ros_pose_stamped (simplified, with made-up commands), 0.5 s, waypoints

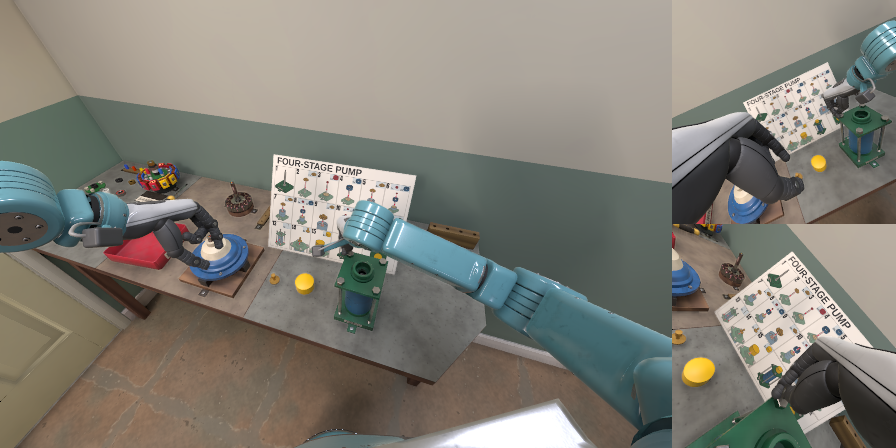R 490 -117 189, 0 1 -100, 100 -8 0, 0, tips 9 55 117, 19 43 120, 7 46 62. L 418 141 341, -14 -31 -94, -91 42 0, 15, tips 15 -26 125, 15 -68 126, 7 -44 74. Base. Camera 113 -16 684, 68 -14 -72, -20 -98 0
right_pose: {position: {x: 0.4902, y: -0.1169, z: 0.1888}, orientation: {x: -0.736, y: -0.677, z: -0.003, w: 0.001}}
right_gripper: {position: 0.0000}
right_thumb: {thumb_x: 0.0088, thumb_y: 0.0554, thumb_z: 0.1167}
right_index: {index_x: 0.0185, index_y: 0.0428, index_z: 0.1196}
right_middle: {middle_x: 0.0069, middle_y: 0.0460, middle_z: 0.0622}
left_pose: {position: {x: 0.4181, y: 0.1413, z: 0.3406}, orientation: {x: 0.529, y: -0.831, z: 0.093, w: 0.146}}
left_gripper: {position: 0.0154}
left_thumb: {thumb_x: 0.0152, thumb_y: -0.0257, thumb_z: 0.1246}
left_index: {index_x: 0.0150, index_y: -0.0682, index_z: 0.1255}
left_middle: {middle_x: 0.0065, middle_y: -0.0439, middle_z: 0.0744}
base: {forward: 0.0000, left: 0.0000, turn_left: 0.000}

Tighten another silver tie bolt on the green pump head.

right_pose: {position: {x: 0.4875, y: -0.1196, z: 0.1879}, orientation: {x: -0.739, y: -0.673, z: -0.006, w: 0.004}}
right_gripper: {position: 0.0166}
right_thumb: {thumb_x: 0.0125, thumb_y: 0.0226, thumb_z: 0.1230}
right_index: {index_x: 0.0183, index_y: 0.0678, index_z: 0.1272}
right_middle: {middle_x: 0.0061, middle_y: 0.0441, middle_z: 0.0732}
left_pose: {position: {x: 0.4180, y: 0.1411, z: 0.3407}, orientation: {x: 0.529, y: -0.831, z: 0.093, w: 0.145}}
left_gripper: {position: 0.0153}
left_thumb: {thumb_x: 0.0153, thumb_y: -0.0258, thumb_z: 0.1245}
left_index: {index_x: 0.0150, index_y: -0.0684, index_z: 0.1253}
left_middle: {middle_x: 0.0065, middle_y: -0.0441, middle_z: 0.0740}
base: {forward: 0.0001, left: 0.0000, turn_left: 0.000}
